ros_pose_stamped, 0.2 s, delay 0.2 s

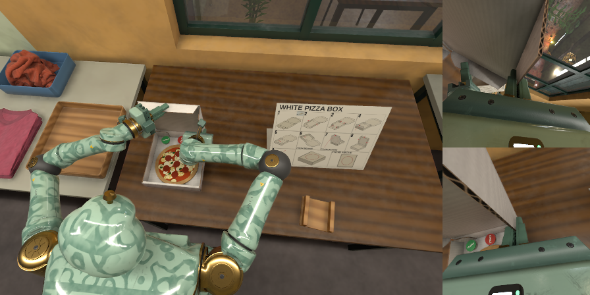R 606 -114 135, 76 -5 -65, -7 -100 0, 3. L 601 6 303, 75 -63 -18, 24 0 97, 2. Base. Camera 130 -255 997, 43 6 -90, 8 -100 -3
right_pose: {position: {x: 0.6058, y: -0.1139, z: 0.1347}, orientation: {x: 0.908, y: -0.031, z: 0.418, w: 0.013}}
right_gripper: {position: 0.0030}
left_pose: {position: {x: 0.6010, y: 0.0060, z: 0.3028}, orientation: {x: 0.670, y: 0.377, z: 0.225, w: 0.598}}
left_gripper: {position: 0.0022}
base: {forward: 0.0000, left: 0.0000, turn_left: 0.000}

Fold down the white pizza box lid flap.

right_pose: {position: {x: 0.6056, y: -0.1144, z: 0.1335}, orientation: {x: 0.908, y: -0.031, z: 0.418, w: 0.013}}
right_gripper: {position: 0.0047}
left_pose: {position: {x: 0.6019, y: 0.0048, z: 0.2894}, orientation: {x: 0.586, y: 0.210, z: 0.390, w: 0.678}}
left_gripper: {position: 0.0000}
